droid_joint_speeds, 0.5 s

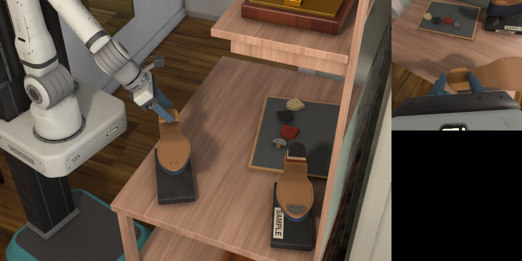R joints -3 -9 139 -132 -30 -79, 433 105 159, 41 40 -82, 70 -72 0, 52. Torso joints 444. Camera 1234 -748 1073, -49 59 -65, 79 62 -3

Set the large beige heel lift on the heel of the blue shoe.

[0.01, 0.04, 0.04, 0.12, 0.05, -0.14, 0.62, 0.000]
